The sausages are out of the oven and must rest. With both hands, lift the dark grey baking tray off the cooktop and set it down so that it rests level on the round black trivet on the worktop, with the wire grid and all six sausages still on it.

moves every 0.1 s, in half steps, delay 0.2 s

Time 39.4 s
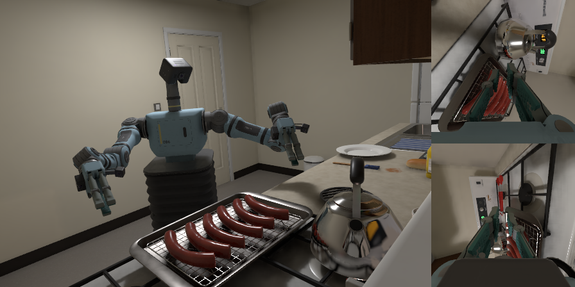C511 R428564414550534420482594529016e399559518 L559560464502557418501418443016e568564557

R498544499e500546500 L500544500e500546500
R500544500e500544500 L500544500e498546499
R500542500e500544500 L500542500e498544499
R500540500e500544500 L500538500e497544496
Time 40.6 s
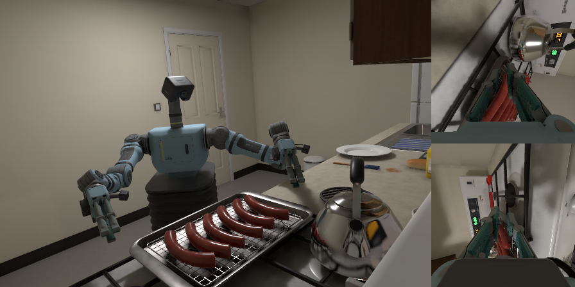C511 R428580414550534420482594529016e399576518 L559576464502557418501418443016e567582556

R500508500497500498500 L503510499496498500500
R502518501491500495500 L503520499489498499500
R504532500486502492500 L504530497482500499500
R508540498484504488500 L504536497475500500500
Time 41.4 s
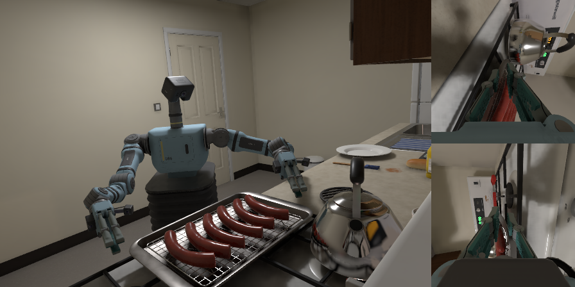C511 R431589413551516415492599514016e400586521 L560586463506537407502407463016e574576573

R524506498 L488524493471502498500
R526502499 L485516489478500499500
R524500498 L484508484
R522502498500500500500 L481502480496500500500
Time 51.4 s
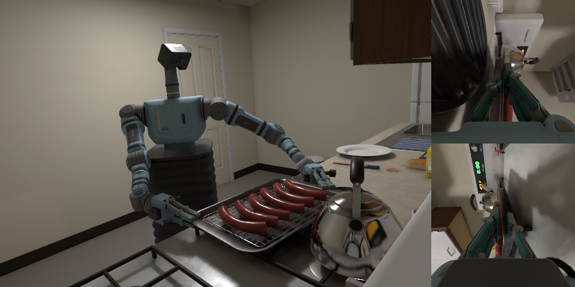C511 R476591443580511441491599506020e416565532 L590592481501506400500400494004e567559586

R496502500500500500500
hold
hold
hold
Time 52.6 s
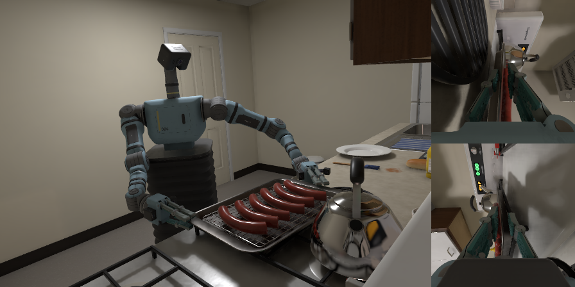C511 R470591443580512441491599507020e413568534 L585591488501508400500400492018e572550592

R448472487512500516500 L453498556497482501500
R459466484517500523500 L457498547498470499500
R469460482519500527500 L465498538500462500500
R472460480519500527500 L471498532500460500500
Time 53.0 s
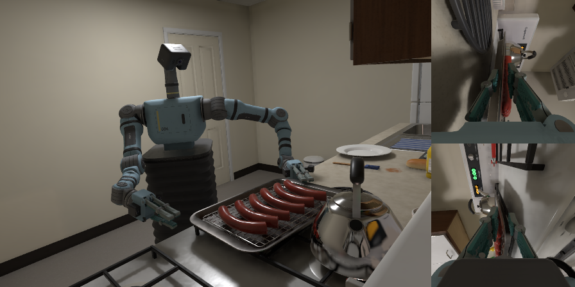C511 R459587441579524443480597514020e409569534 L576591500513507401501400493018e575540594

R479468484515500522500 L476498523500462500500
R485476489511500518500 L477498517498462499500
R491486495 L480498512498462499500
R497494498503500504500 L482498508499462502500
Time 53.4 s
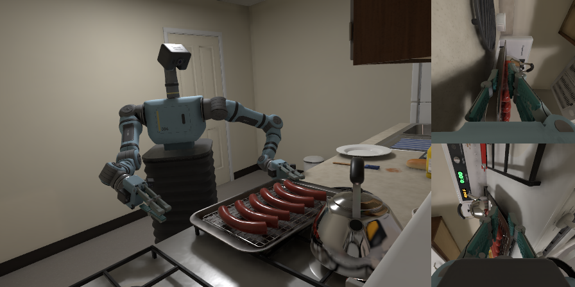C511 R455580438573543447465590525020e408562528 L571591505541507409502400493018e566556605

R498500499 L485498506500462500500
L489500503500464500500
L493500501500468500500
L496500500500476500500
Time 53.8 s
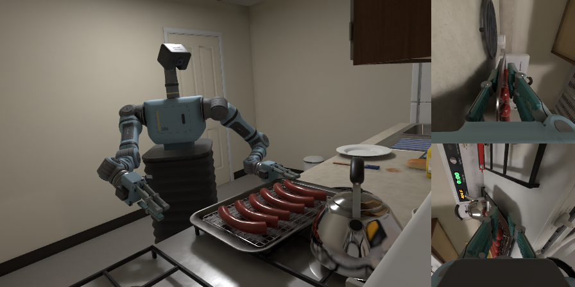C511 R454580438572545447464590526020e408561527 L568591507562507422504400494018e552573608

L497500501500486500500
hold
hold
hold
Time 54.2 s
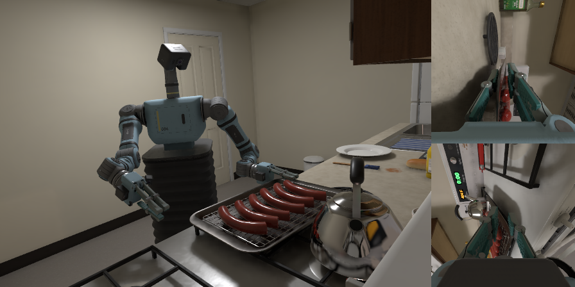C511 R454580437572545447464590526020e408561527 L567591507573508432505400495018e538585604

hold
L498500499500500500482
hold
hold
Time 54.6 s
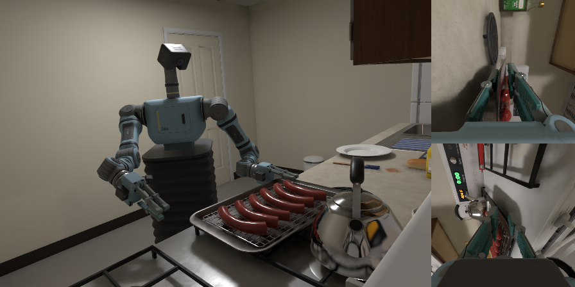C511 R454580437572545447464590526020e408561527 L567591507573507432505400495018e539585604

hold
L498496499
hold
hold
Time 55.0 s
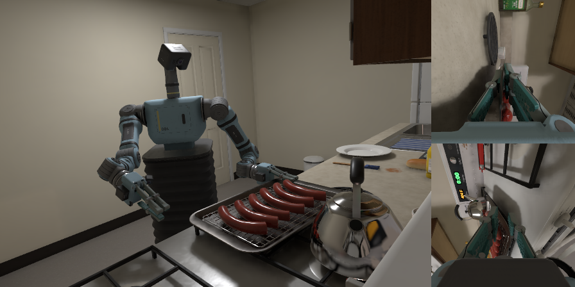C511 R454580437572545447464589526020e408561527 L567592507573506432504400496005e538585604

hold
hold
L514498503503504504500
L531498510503506504500
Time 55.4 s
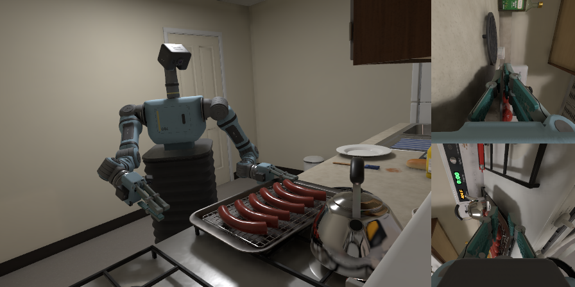C511 R454580437572545447464590526020e408561527 L567591507573506432504400496004e538585604

L549500518503510502500
L564502525503510502500
L572502527503508502500
L578502528503506504500
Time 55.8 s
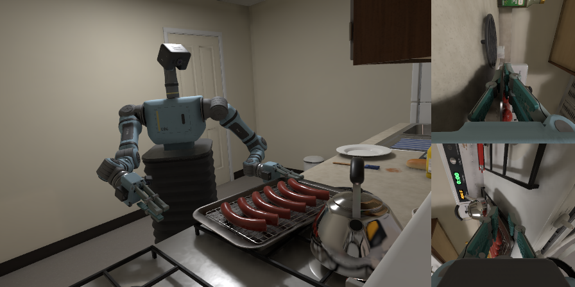C511 R454580437573545448464590526020e407561527 L576592509566505425503400496004e555571607

L580504529503504502500
L581506527505502503500
L583508528505500503500
L584508526505498503500
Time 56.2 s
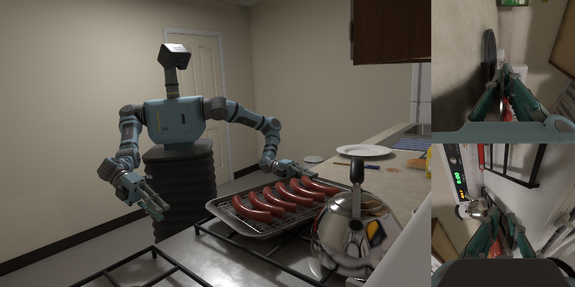C511 R454580437573544447464590526020e408561527 L591592514560505420503400497004e571548602

L586508527506496501500
L587508526506494501500
L584508526
L582508525506492501500
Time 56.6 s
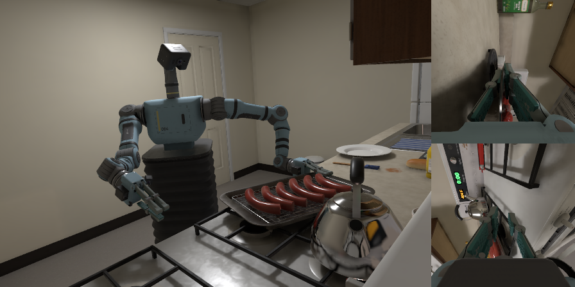C511 R454580437573545448464590526020e408561527 L608593519556505417504400496005e575537594

L571508521
L555508517
L533506511
hold
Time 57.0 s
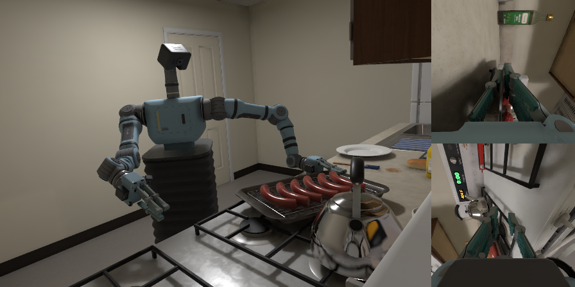C511 R454580437573545447464590526020e408561527 L621594523556505417504400496005e575537595

L504504500
hold
hold
L517502494504498500500
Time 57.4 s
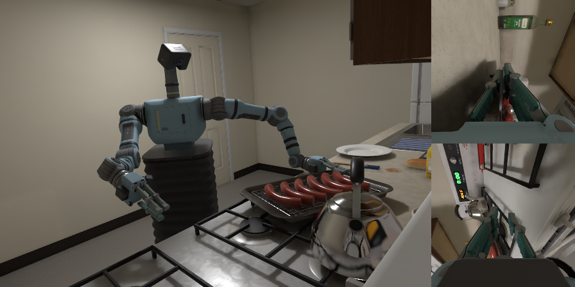C511 R454580437572545447464590526020e408561527 L623594524557505418504400496005e574539597

L533500491504502500500
L548498488504504500500
L558500491506506501500
L561500498506504501500
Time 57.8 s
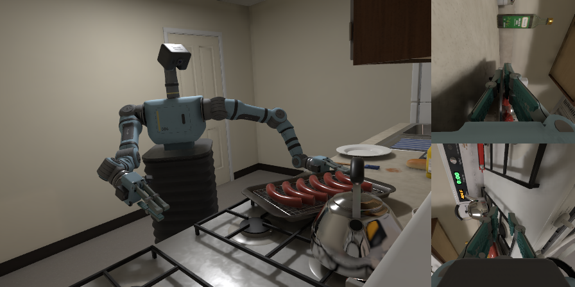C511 R454580437572545447464590526020e408561527 L628594522553505416503400497005e573543597

L560500504
L559500510505494498500
L558502514
L557502521505488498500
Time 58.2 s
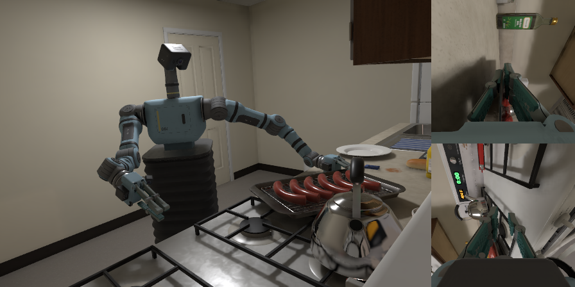C511 R454580437572545447464589526020e408561527 L639594521549505413504400496005e571552595

L553504525504486500500
L542504528506484501500
L533502528504484500500
L528502527505482498500
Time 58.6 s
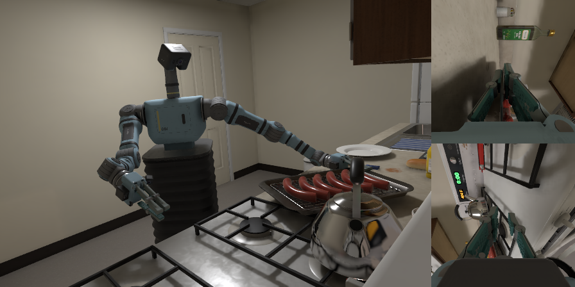C511 R455580437572545447464589526020e408561527 L647594526553506415504400496004e568558589

L522500526505484498500
L517502523504486500500
L513500519504490500500
L508498511
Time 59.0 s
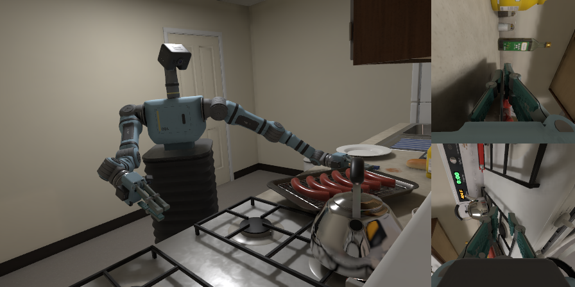C511 R454580437572545447464590526020e408561527 L651595531561506421505400496004e569557591

L502496501503498499500
hold
R498500499
R498500499
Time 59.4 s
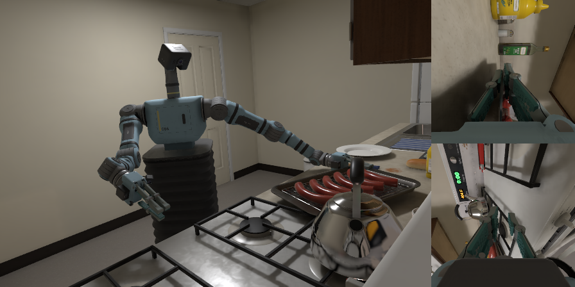C511 R455580438572545447464590526020e408561527 L652595533563506422503400495004e569557591

L498498499500500500500
hold
hold
hold
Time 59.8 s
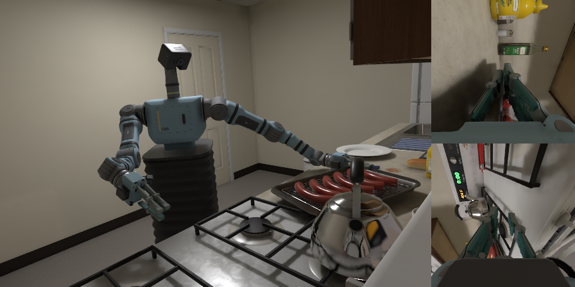C511 R455580437572545447464589526020e408561527 L652595533563504422502400496004e568558591

L498498499503500504514
hold
hold
L499500497502500501500
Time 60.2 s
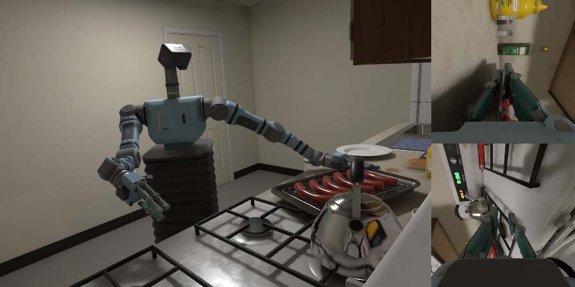C511 R455580437572545447464590526020e408561527 L652595533563505422503400496019e568557591

L499500497
R498500499
hold
L500500504
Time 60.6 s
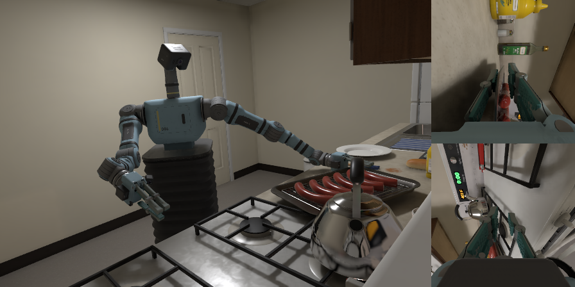C511 R455580437572545447464590526020e408561527 L652594533563505422503400495020e568557591

L500500512503500504500
L502500529
L502498542
L495492557500504500500
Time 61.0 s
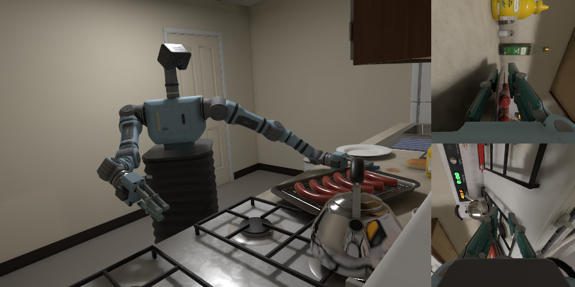C511 R454580437573545447464590526020e408561527 L652595535562507422504400494020e569556592

L487482564500510500500
L476470567500518500500
L465458565498524499500
L458450563498530499500
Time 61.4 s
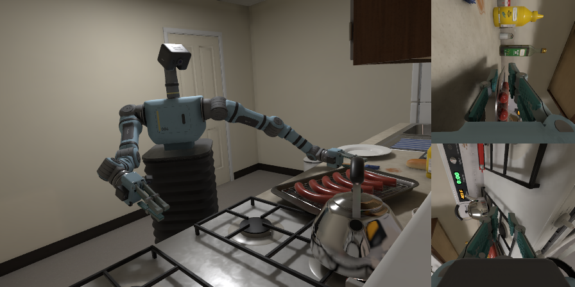C511 R455580437573545448464590526020e407561527 L651592548557508418505400493020e570550601

L456448558498532499500
L460452551498532499500
R500500500 L465460538498526499500
L476476523497518498500
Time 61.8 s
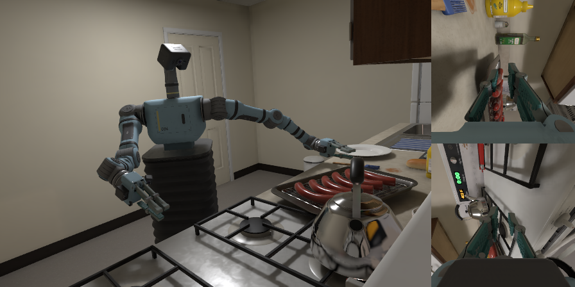C511 R454580437573544448464590526020e408561527 L643582561540509409503400492020e571543607

hold
hold
hold
L497498501500500500500
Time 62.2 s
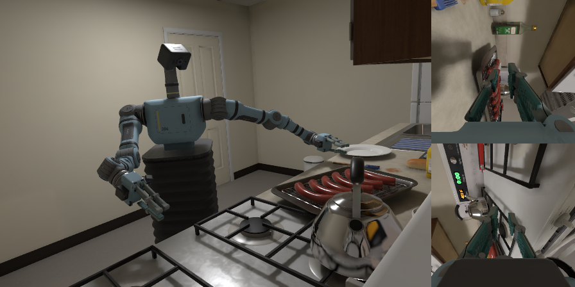C511 R454580437572545447464590526020e408561527 L640579563533507406502400493020e570545607

L499498502
hold
hold
hold
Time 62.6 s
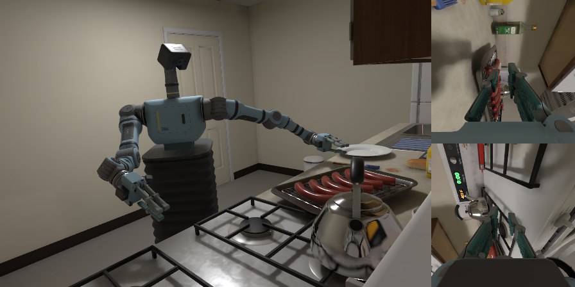C511 R454580437573545447464590526020e408561527 L640579564532507406502400493020e570544608

hold
hold
hold
hold
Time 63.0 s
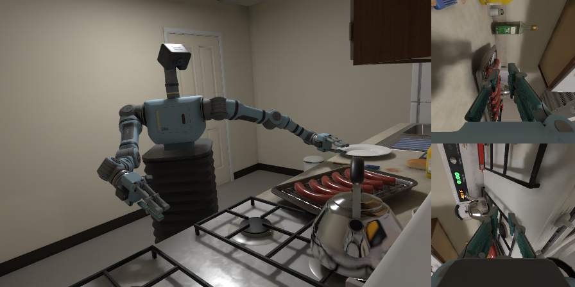C511 R454580437573545447464590526020e408561527 L640579564532507406502400493020e570544608

hold
hold
hold
hold
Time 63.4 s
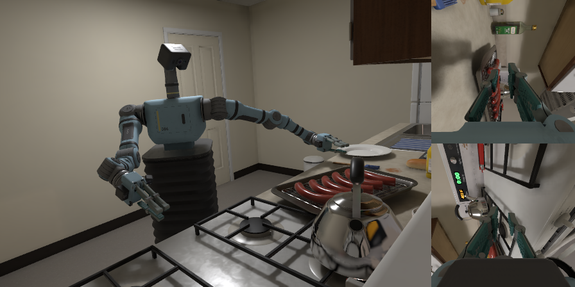C511 R454580437572545447464590526020e408561527 L640579564533507406502400493020e570544608

hold
hold
hold
hold
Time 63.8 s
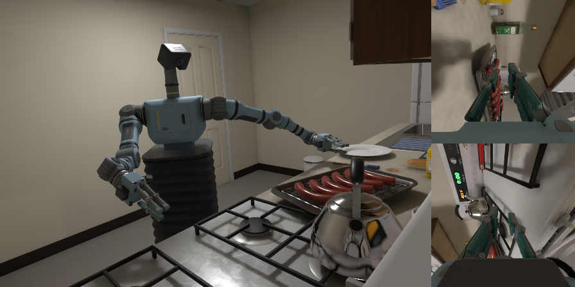C511 R454580437572545447464590526020e408561527 L640579564533507406502400493020e570544608

done
